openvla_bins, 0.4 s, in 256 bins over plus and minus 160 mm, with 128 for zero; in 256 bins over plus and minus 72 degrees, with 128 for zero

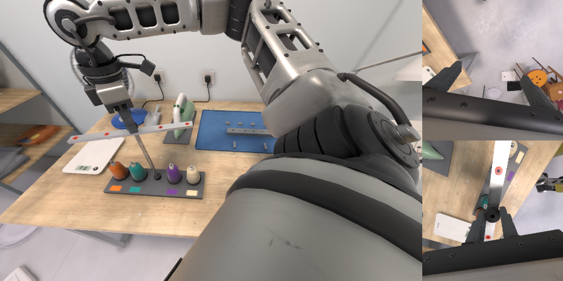R -212 -42 372, 0 71 71, 55 59 -59, 27. L -510 187 -10, 0 71 71, -63 55 -55, 110. Base. Head -51 45. Camera 521, 0 -71 -71

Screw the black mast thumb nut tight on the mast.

128 128 128 128 128 128 88 128 128 128 128 128 128 255 128 128 128 128 128
